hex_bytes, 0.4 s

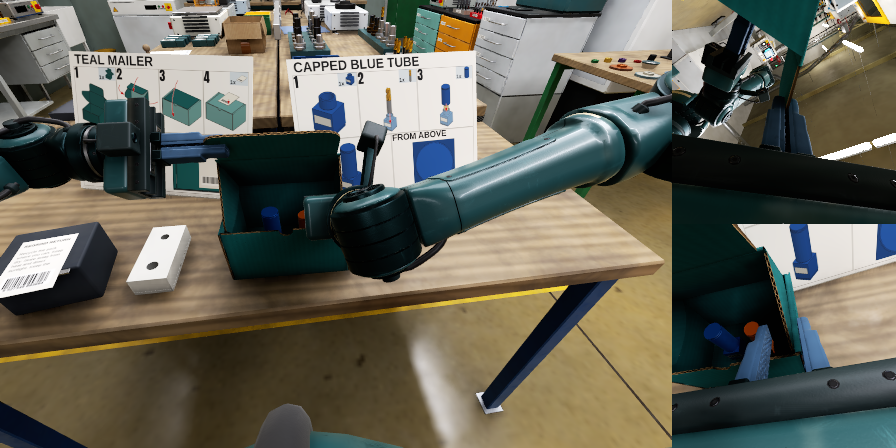R 8 271 361, -12 51 85, 99 0 13, 29. L -146 170 347, 99 -1 10, -8 -68 73, 2. Base. Camera 408, 0 65 76, 100 0 0

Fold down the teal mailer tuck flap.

8BB91C74EB926FF53EA8B81577D7FA8037FDAB1FF9800800800
